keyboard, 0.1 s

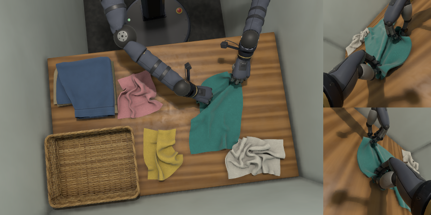R 204 1153 179, 7 100 -1, 99 -7 -10, 1, tips 16 44 122, 21 60 125, 4 59 124, -13 57 122, -28 58 109. L 349 1135 260, -1 100 -8, 5 8 100, 0, tips 13 -48 120, 22 -59 126, 4 -59 126, -13 -52 121, -28 -54 110. Base. Camera 1169, 0 100 10, 100 0 0

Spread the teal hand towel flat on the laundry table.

R> x1 index 0 -1 -1
